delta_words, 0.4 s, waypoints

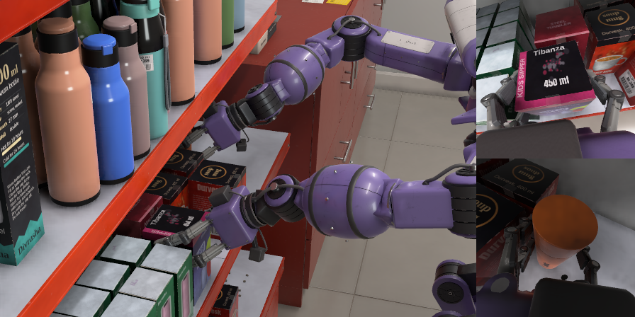R -145 864 1592, -85 53 0, 0 0 100, 78. L -106 842 1201, -81 53 25, 29 0 96, 110. Camera 957, 0 48 87, 100 -1 0

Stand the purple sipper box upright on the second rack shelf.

R left 3 down 2 ccw 1 close 18 L left 4 down 2 away 1 tipnear 1 close 15
